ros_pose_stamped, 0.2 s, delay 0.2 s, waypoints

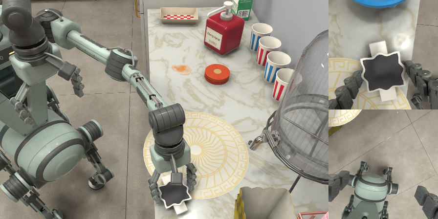R 489 -28 224, 0 0 -100, 0 -100 0, 116. L 767 74 25, 17 -7 -98, -46 -89 -1, 81. Camera 976 -204 702, -45 52 -73, 76 66 0
right_pose: {position: {x: 0.4894, y: -0.0281, z: 0.2241}, orientation: {x: 1.000, y: 0.000, z: 0.000, w: 0.000}}
right_gripper: {position: 0.1160}
left_pose: {position: {x: 0.7668, y: 0.0736, z: 0.0254}, orientation: {x: 0.968, y: -0.236, z: 0.089, w: 0.014}}
left_gripper: {position: 0.0806}

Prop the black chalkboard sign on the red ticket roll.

right_pose: {position: {x: 0.4892, y: -0.0282, z: 0.2242}, orientation: {x: 1.000, y: 0.000, z: 0.000, w: 0.000}}
left_pose: {position: {x: 0.7405, y: 0.1235, z: 0.0677}, orientation: {x: 0.982, y: -0.160, z: 0.098, w: -0.002}}
left_gripper: {position: 0.0711}
